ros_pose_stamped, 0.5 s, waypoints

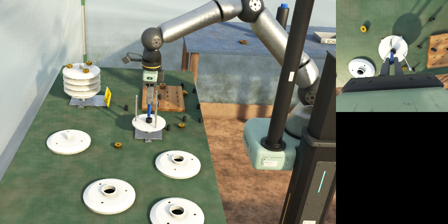R 36 590 141, 0 0 -100, 100 -8 0, 12. Base. Camera -1235 608 774, 88 -6 -47, -3 -100 6
pose: {position: {x: 0.0360, y: 0.5900, z: 0.1406}, orientation: {x: 0.734, y: 0.679, z: 0.000, w: 0.000}}
gripper: {position: 0.0124}
base: {forward: 0.0000, left: 0.0000, turn_left: 0.000}

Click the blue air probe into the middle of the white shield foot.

pose: {position: {x: 0.0409, y: 0.5880, z: 0.1337}, orientation: {x: 0.734, y: 0.679, z: 0.000, w: 0.001}}
gripper: {position: 0.0003}
base: {forward: -0.0001, left: 0.0000, turn_left: 0.000}
